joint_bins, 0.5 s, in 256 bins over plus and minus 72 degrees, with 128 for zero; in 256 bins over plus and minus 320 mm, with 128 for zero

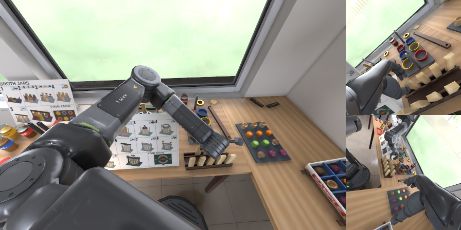R joints -47 117 45 75 145 -81 -79, 448 -400 385, 0 0 -100, 17 99 0, 96, tips 15 -12 123, 21 106 124, 4 106 125, -13 107 122, -28 104 102. L joints 86 14 -114 112 50 -96 137, 390 48 132, 0 0 -100, -85 -53 0, 24, tips 15 -27 125, 23 -66 125, 6 -66 125, -10 -40 66, -21 -39 60. Torso joints 374. Base. Head 27 48. Camera 63 33 684, 59 31 -75, 46 -89 0

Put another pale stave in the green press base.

128 128 128 128 128 128 128 255 128 128 128 128 128 128 128 128 128 128 128 128 128 128 128 125 127 125 125 125 131 129 35 128 126 128 128 130 128 128 130 128 128 128 128 128 128 128 128 128 128 128 128 128
